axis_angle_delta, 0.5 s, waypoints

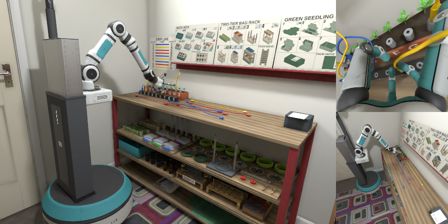R 738 -13 865, 82 17 -55, -54 -12 -84, 28, tips 0 -21 132, 113 -37 129, 14 19 132, -13 18 132, -112 -37 129. Base. Camera -622 -1312 1173, 71 65 -27, 68 -74 2

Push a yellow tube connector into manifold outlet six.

position: -0.3 -0.1 -1.5; gripper: 1.3; thumb: 0.0 0.7 -0.1; index: 0.0 0.0 0.0; middle: -0.5 -0.6 0.0; ring: 0.5 -0.7 -0.1; little: 0.0 0.1 0.0
base: 0.0 0.0 0.0
